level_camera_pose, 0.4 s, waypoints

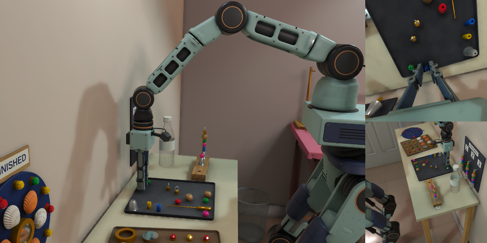R -115 468 1068, 0 100 0, -15 0 -99, 21. Base. Camera 499, 1 24 97, 100 -4 0
R471617517500600500485500401021 B500500500

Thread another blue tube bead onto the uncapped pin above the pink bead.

R471617517500600500485500401000
